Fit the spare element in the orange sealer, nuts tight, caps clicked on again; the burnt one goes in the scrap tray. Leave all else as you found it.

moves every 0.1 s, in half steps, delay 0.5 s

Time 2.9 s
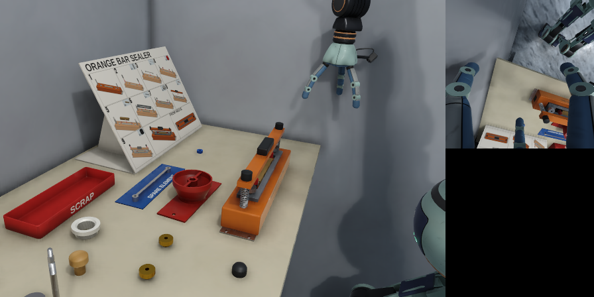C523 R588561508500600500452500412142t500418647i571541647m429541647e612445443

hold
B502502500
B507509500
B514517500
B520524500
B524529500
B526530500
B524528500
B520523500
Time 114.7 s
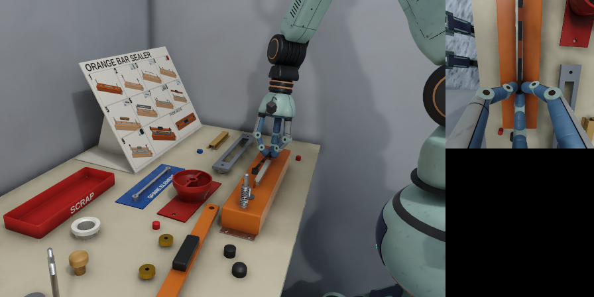C523 R540589465493597479434511575008t500488647i510506646m489506646e572455441

Rm510492494
hold
R500500500
hold
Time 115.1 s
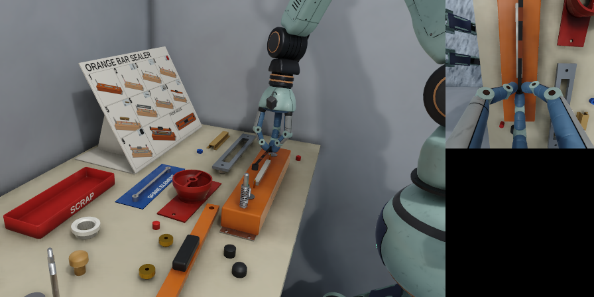C523 R540585465494598484435509575008t500488647i510506646m489506646e574452437

hold
R477498493
R449498488
R426502481501498502500
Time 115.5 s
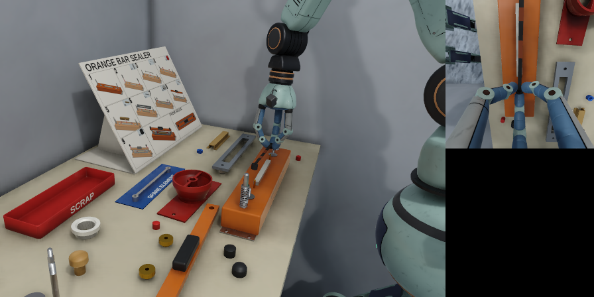C523 R540583465495599487435507575008t500488647i510506646m489506646e575450434

R409504477
R402504475501498504500t500511495i489493493m511492494
R400506475501498504500t500512494i487492492m513491493
R405506476501498504500t500514493i486491491m514490491
R402508475499498504500i485490490m515490490
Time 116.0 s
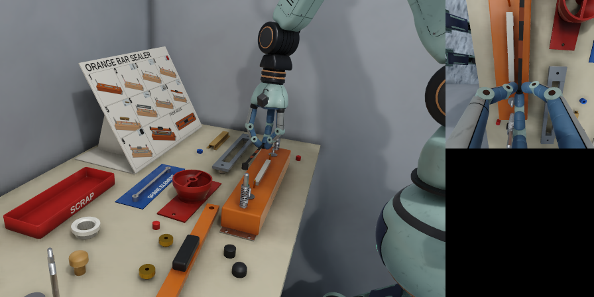C523 R533583463495599487435507575008t500488647i510506646m489506646e573451434

R402508475499498504500
R404508474501498504500m515490491
R404508474
R402508475500498506500
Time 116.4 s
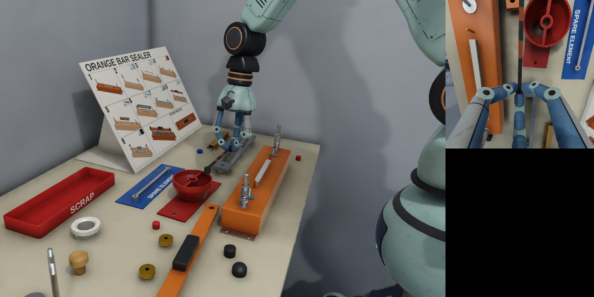C523 R511584457494599488433505574008t500488647i510506646m489506647e564456433

R403508477t500513493i486492491m513491492
R403510477501500504500t500514492i485491490m514490491
R405510476501498504500
R404510474
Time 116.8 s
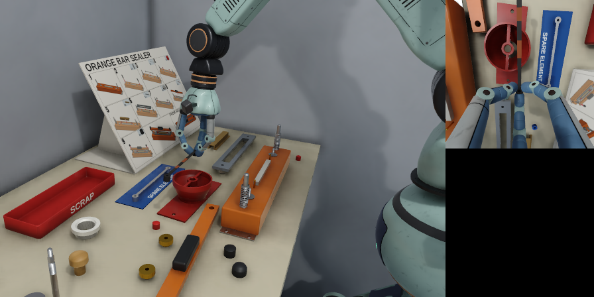C523 R490586451493599488432504573008t500488647i510505646m489505646e553463432

R402512475502498506500t500514493
R402514475
R405514476499498504500
R407516477499498504500
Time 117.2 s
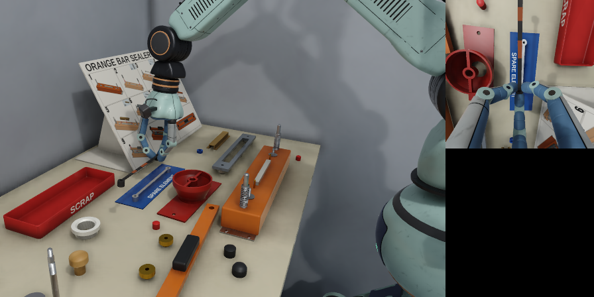C523 R468588446491599489431502573008t500488647i510506646m489505646e542474430

R426518481
R447516487501500504500
R472510493
R491504499t500512494i488491492m512492493
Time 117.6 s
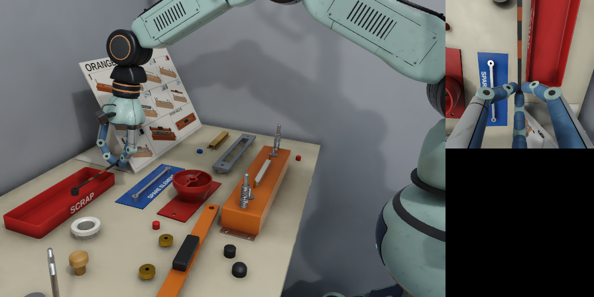C523 R447590440489599489430500572008t500488647i510505646m489505646e531489427

Rt500511494i489492493m511493494
Rt500511495i490493494m510494495
hold
hold
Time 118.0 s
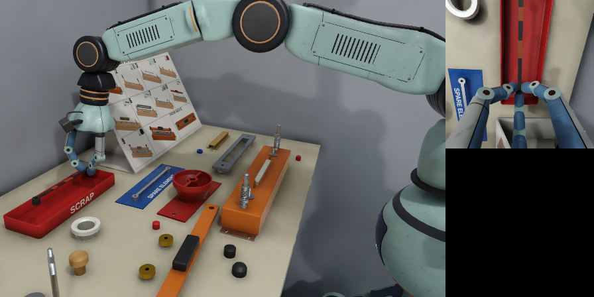C523 R432594436487599490430498571008t500488647i510505646m489505646e523510424

R497518499
R496538495501500502500
R496540495
R499532498
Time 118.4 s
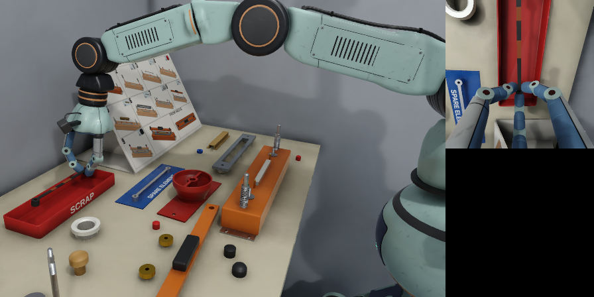C523 R432594436487599490430498571008t500488647i511505646m489506647e523511424

R500518500504500499500
R500508500506500498500
R499504498506500498500
R499504498506500498500
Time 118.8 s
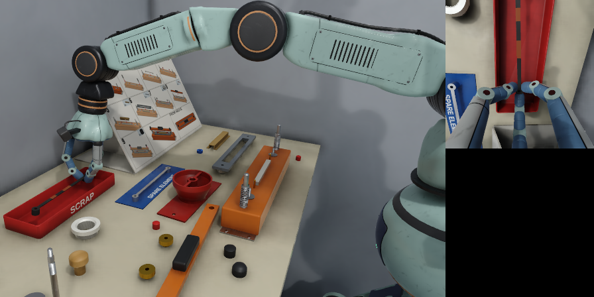C523 R432599435486599490430497571009t500488647i511505646m489506647e522514423

R500504500506500498500
R500504500506500498500
Rm510492494
Rt500511494i489493493
